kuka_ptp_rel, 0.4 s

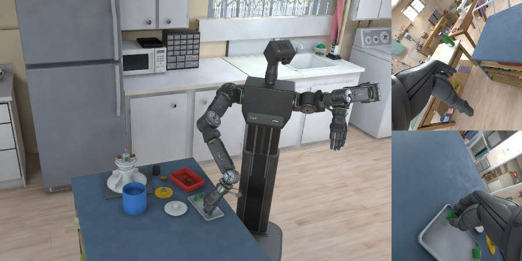R joints 83 15 -128 66 61 -68 106, 604 -189 33, -13 -16 -98, 77 -64 0, 7, tips 13 30 104, 20 49 105, 5 49 105, -8 34 54, -18 33 48. L joints 149 64 -129 111 93 -69 43, 502 300 437, 0 0 -100, -100 0 0, 81, tips 13 10 103, 18 -89 104, 3 -90 105, -11 -90 102, -24 -88 86. Torso joints 840. Base. Camera 2071 28 1202, -88 -18 -45, -23 97 4

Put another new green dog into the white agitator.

R: PTP_REL {A1 12.12, A2 1.99, A3 2.64, A4 15.05, A5 4.89, A6 -7.35, A7 4.67}
R: GRIP(0.0)
R: SET_index({index_x 0.2, index_y -1.0, index_z -0.2})
R: SET_middle({middle_x 0.0, middle_y -1.1, middle_z 0.1})
R: SET_ring({ring_x 0.0, ring_y 0.0, ring_z -2.4})
R: SET_little({little_x 0.7, little_y 0.0, little_z -1.9})
L: PTP_REL {A1 0.06, A2 -0.01, A3 0.03, A4 -0.06, A5 0.08, A6 -0.06, A7 -0.07}
